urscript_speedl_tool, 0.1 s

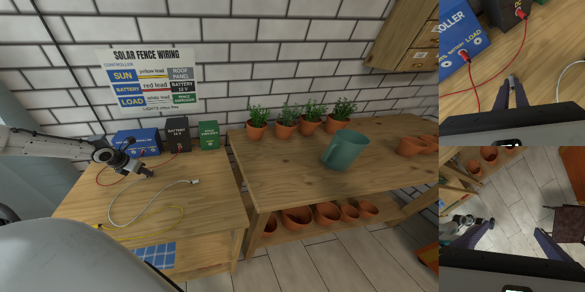R 558 231 -96, 0 100 0, 87 0 -50, 128. L -341 535 477, 18 89 42, 92 0 -38, 14. Base. Head 30 38. Camera 1353, 0 61 79, 100 0 0

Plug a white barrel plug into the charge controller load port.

speedl(in_tool([0.000, 0.000, 0.000, 0.00, 0.00, 0.00]), a=5) # right
rq_move(0) # right
speedl(in_tool([0.000, 0.000, 0.000, 0.00, 0.00, 0.00]), a=5) # left
rq_move(254) # left
set_base([0.000, 0.000, 0.00])
set_head([0.00, 0.00])
